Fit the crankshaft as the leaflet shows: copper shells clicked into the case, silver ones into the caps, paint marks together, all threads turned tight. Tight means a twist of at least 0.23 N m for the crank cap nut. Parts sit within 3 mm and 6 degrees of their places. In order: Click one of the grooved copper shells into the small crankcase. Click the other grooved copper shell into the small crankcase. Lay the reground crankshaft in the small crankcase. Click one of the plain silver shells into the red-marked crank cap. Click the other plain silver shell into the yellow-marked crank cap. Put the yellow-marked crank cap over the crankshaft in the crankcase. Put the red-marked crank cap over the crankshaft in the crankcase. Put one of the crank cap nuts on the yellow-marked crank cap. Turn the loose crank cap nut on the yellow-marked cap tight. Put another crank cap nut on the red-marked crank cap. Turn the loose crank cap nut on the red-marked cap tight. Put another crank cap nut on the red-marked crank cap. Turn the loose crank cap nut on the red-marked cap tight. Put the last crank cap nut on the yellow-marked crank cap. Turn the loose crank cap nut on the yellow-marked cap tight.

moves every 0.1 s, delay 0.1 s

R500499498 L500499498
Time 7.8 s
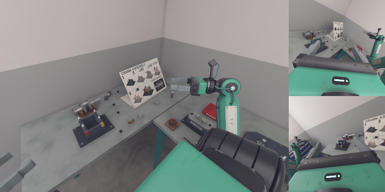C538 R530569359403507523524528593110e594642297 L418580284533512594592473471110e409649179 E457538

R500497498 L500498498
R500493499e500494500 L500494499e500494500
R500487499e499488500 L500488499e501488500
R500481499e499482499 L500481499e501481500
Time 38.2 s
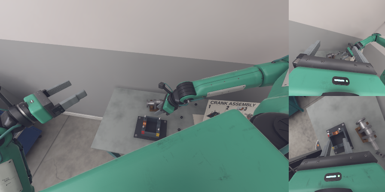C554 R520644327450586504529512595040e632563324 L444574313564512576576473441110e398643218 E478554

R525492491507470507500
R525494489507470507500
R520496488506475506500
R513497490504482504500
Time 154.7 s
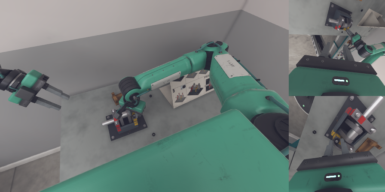C554 R488638317500600500404500527025e573573354 L426592308562578496568448552044e344556230 E478554

R501499499500439500500
R501499499500439500500
R501500499500439499500e494485503
R501503499500439499500
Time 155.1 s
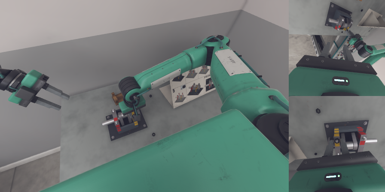C554 R488638317500600500418500443025e572568355 L426592308562578496568448552044e344556230 E478554

R501506500500442500500
R501505500500462500500
R501502500
hold
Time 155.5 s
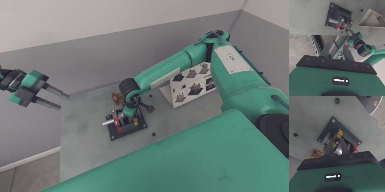C554 R488640317500600500470500405025e570564356 L426592308562578496568448552044e344556230 E478554

hold
R501499499500500500475
hold
hold
hold
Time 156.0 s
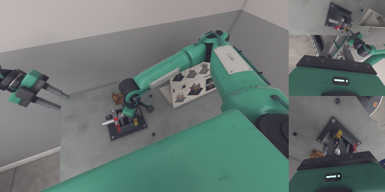C554 R488640317500600500470500405016e570564356 L426592308562578496568448552044e345556230 E478554

R502499500500504500500
R502499500500524500500
R502499500500547500500
R502500500501559501500e505512498
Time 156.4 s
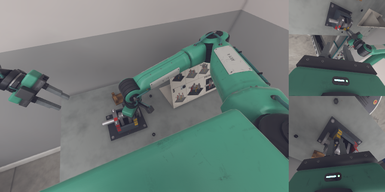C554 R488640317500600500458500409016e571565356 L426592308562578496568448552044e345556230 E478554

R502500500501561501500
R502500500500561500500
R501500499500561500500
R501500499500561500500
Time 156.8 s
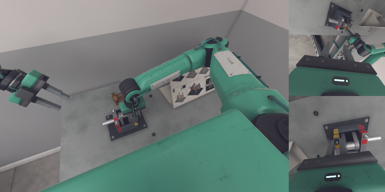C554 R488640317500600500404500472016e572570355 L426592308562578496568448552044e345556230 E478554

R501500499500561501500
R501500499501562501500e504515496
R501500499501561500500
R501500500500561501500
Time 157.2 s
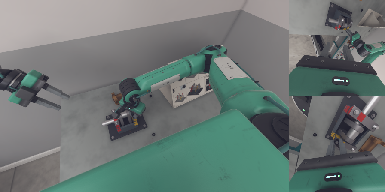C554 R488640317500600500417500556016e574577353 L426592308562578496568448552044e344556230 E478554

R501500500500561501500
R501500500501561500500
R501500500501561500500e501515495
R501500500501562500500
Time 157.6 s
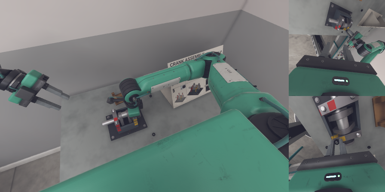C554 R488640317500600500489500599016e575584351 L426592308562578497568448552044e344556230 E478554

R501500500501561500500
R501500500501561500500
R501500500501561500500
R501500500501561500500
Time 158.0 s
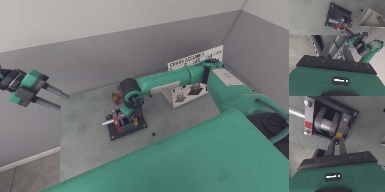C554 R488640317500600499569500572016e576591348 L426592308562578496568448552044e345556230 E478554

R501500501501561500500
R501501501501561500500e499517491
R502501501501561500500e500505497
R502501501501561500500e499502499
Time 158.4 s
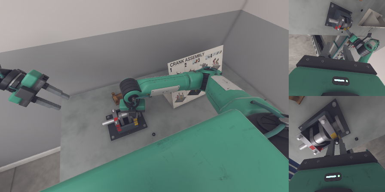C554 R488640317500600499600500493016e576599345 L426592308562578497568448552044e345556230 E478554

R502501501501557499500
R502501500501537499500
hold
hold
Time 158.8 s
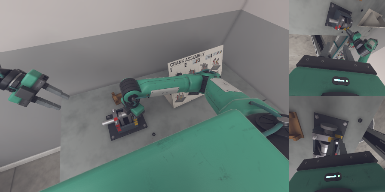C554 R488640317500600499569500427016e576602343 L426592308562578496568448552044e345555230 E478554

R502500500501500500500
hold
hold
R501499499500500500500
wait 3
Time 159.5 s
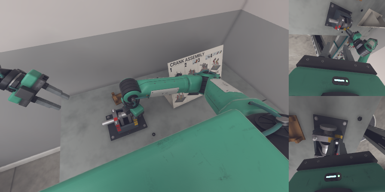C554 R487640316500600499566500425016e576602343 L426592308562578496568448552044e344555230 E478554

R502500500500499500510
R502500500501494500509
R502496500501475500500
R501492499500454500500
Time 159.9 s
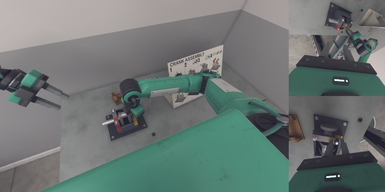C554 R488640317500600500572500430025e576602343 L426592308562578496568448552044e344555230 E478554

R501493499499442499500
R501497499500440499500
R501499499500439500500
R500499499500439500500e501479510
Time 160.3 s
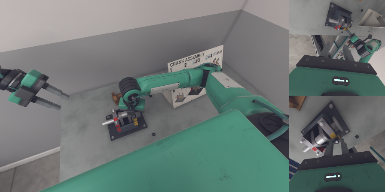C554 R488638317500600500600500503025e575594347 L426592308562578496568448552044e345555230 E478554

R501499499499439500500
R501499500499439500500
R501499500500439500500
R501499499500438500500
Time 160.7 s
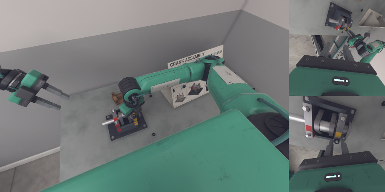C554 R488638317500600500561500579025e575586350 L426592308562578496568448552044e344555230 E478554

R501499499500439500500
R501499499500439500500e498482506
R501499499500439500500
R501499500500439500500
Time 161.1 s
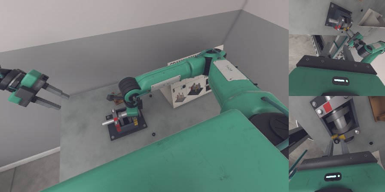C554 R488638317500600501479499598025e574579352 L426592308562578496568448552044e344555230 E478554

R501499500499440500500
R501499499500440499500
R501499499500439499500e494483504
R501499499500438500500
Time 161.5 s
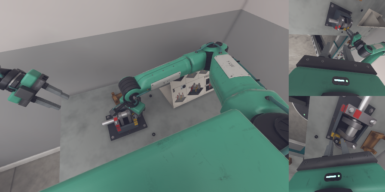C554 R488638317500600500412500547025e573573354 L426592308562578496568448552044e344555230 E478554

R501499500500439500500
R501499499500439500500
R501499499500439499500
R501500499500439499500
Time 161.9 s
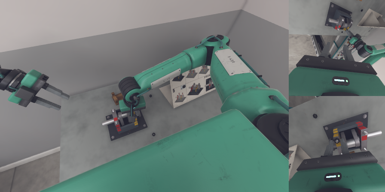C554 R488638317500600500407500462025e572567355 L426592308562578496568448552044e344555230 E478554

R500503499500439500500e495487502
R501506499500443500500
R501505500500463500500
R501502500500485500500
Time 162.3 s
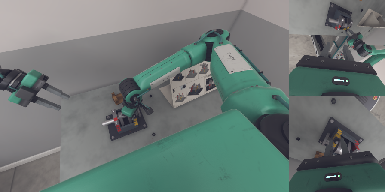C554 R488640317500600500464500407025e570562356 L426592308562578496568448552044e345555230 E478554

hold
hold
R501499499500501500475
hold
hold
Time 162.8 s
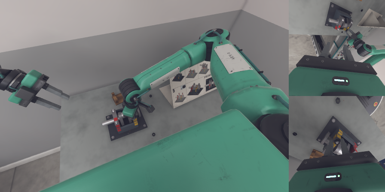C554 R488640317500600500470500405025e570562356 L426592308562578496568448552044e344556230 E478554

hold
hold
hold
hold
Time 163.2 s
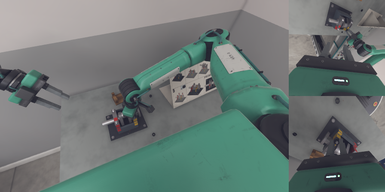C554 R488640317500600500469500405016e570562356 L426592308562578496568448552044e345556230 E478554

hold
R502500500500504500500
R502500500500524500500
R502500500500546500500
R502500500500558500500
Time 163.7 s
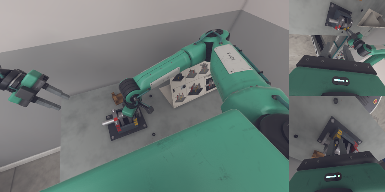C554 R488640317500600500457500410016e570563356 L426592308562578497568448552044e345555230 E478554

R502500499500562500500e503513498
R501500499500561500500
R501500499500561500500
R501500499500561501500
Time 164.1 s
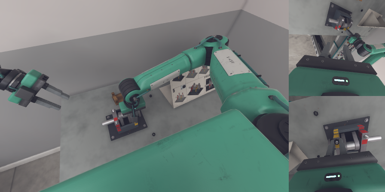C554 R488640317500600500404500472016e572568355 L426592308562578496568448552044e344555230 E478554

R501500499500562501500
R501500499500560501500
R501500499501560501500
R500500499501561500500e503514497
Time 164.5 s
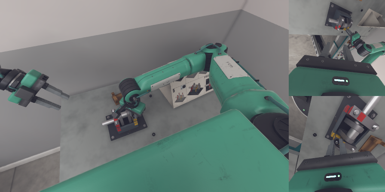C554 R488640317500600500417500556016e573575354 L426592308562578496568448552044e344555230 E478554

R500500499501562501500
R500500499501561501500
R500500500500561501500
R500500500501561501500
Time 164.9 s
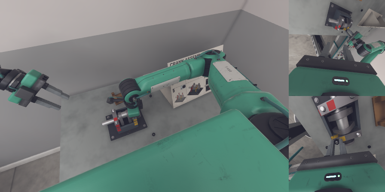C554 R488640317500600500490500599016e574582352 L426592308562578496568448552044e344555230 E478554

R500501500501561500500
R500501500501561500500e501516494
R500501500501561501500
R501501500501561500500
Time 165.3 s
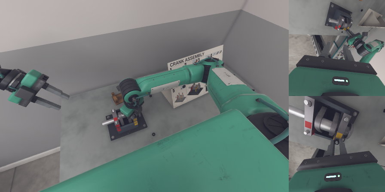C554 R488640317500600499569500572016e575589349 L426592308562578496568448552044e344555230 E478554

R501501500501561500500
R501501500501561500500
R501501501501562500500
R501501500501561500500e499518491
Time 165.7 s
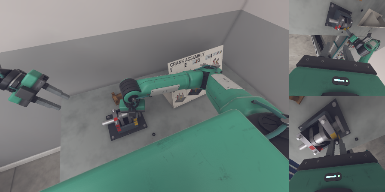C554 R488640317500600499600500493016e576597345 L426592308562578496568448552044e345556230 E478554

R502501500501557500500
R502501500501537500500
hold
hold
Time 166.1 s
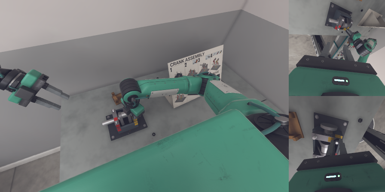C554 R488640317500600499569500427016e576604342 L426592308562578496568448552044e345555230 E478554

hold
R502499499500500500500
hold
hold
hold
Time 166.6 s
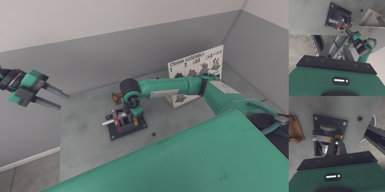C554 R488640316499600499567500425016e576604341 L426592308562578496568448552044e345555230 E478554

R501499499500500500500
hold
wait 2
R502500500500499500510
R502500500501494500509
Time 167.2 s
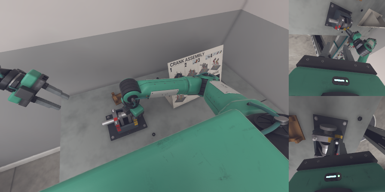C554 R487640316500600499566500425016e576604341 L426592308562578496568448552044e344555230 E478554

R502497500501474499500
R501492499500454499500
R500493500499442500500
R500497499499439500500
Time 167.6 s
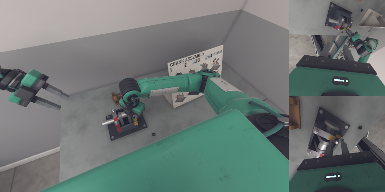C554 R488638317500600500592500461025e575601344 L426592308562578496568448552044e344555230 E478554

R501499499500439500500
R501499499500439500500
R501499500500439500500e500479509
R501499500499439500500
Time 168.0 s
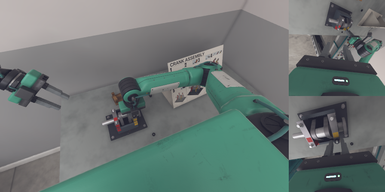C554 R488638317500600500589500546025e575593348 L426592308562578496568448552044e344555230 E478554

R501499499499439500500
R501499499500439500500
R501499499500440500500
R502499500500440500500
